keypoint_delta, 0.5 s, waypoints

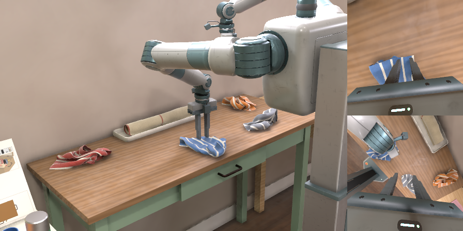R 223 455 1835, 1 100 0, 10 0 100, 51. L 104 744 1748, 0 100 1, 87 0 49, 32. Base. Camera 1622, -1 34 94, 100 4 0

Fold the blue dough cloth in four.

R500500500500500500500500500 L500505500 B500500500
